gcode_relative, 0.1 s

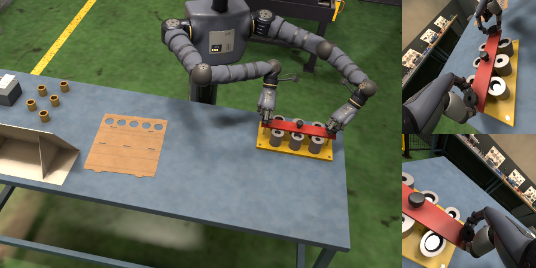R 507 105 122, 1 0 -100, 90 -44 1, 31, tips 13 22 124, 24 68 125, 7 69 125, -10 43 56, -22 42 51. L 636 365 122, 0 0 -100, -31 95 -1, 32, tips 16 -23 124, 23 -70 125, 6 -70 125, -10 -43 56, -22 -42 51. Base. Camera 1678 -592 1371, -66 22 -72, 27 96 5

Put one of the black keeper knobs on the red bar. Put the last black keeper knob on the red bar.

T1 G91 G1 X0.0 Y0.0 Z0.0 A0.0 B0.0 C0.0 S17.0
T1 M100 (thumb) -0.9 -6.6 4.0
T1 M100 (index) 0.6 3.4 1.5
T1 M100 (middle) 0.0 3.5 1.6
T2 G91 G1 X0.0 Y0.0 Z0.0 A0.0 B0.0 C0.0 S16.5
T2 M100 (thumb) -0.2 5.9 3.4
T2 M100 (index) 0.7 -3.4 1.8
T2 M100 (middle) 0.2 -2.4 1.2
